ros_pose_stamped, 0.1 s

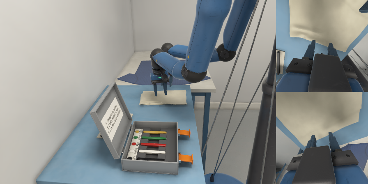R 484 -158 67, 6 -2 -100, 96 26 5, 45. L 443 -20 69, -1 -7 -100, -76 -64 5, 45. Base. Camera -148 932 579, 57 -72 -41, -80 -60 -7
right_pose: {position: {x: 0.4844, y: -0.1584, z: 0.0670}, orientation: {x: 0.609, y: 0.793, z: 0.010, w: 0.031}}
right_gripper: {position: 0.0447}
left_pose: {position: {x: 0.4431, y: -0.0196, z: 0.0687}, orientation: {x: 0.906, y: -0.422, z: 0.009, w: 0.034}}
left_gripper: {position: 0.0447}
base: {forward: 0.0000, left: 0.0000, turn_left: 0.000}

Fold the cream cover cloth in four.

right_pose: {position: {x: 0.5028, y: -0.1722, z: 0.0687}, orientation: {x: 0.541, y: 0.841, z: 0.004, w: 0.010}}
left_pose: {position: {x: 0.4350, y: -0.0273, z: 0.0694}, orientation: {x: 0.871, y: -0.492, z: 0.002, w: 0.008}}
base: {forward: 0.0001, left: -0.0001, turn_left: 0.000}
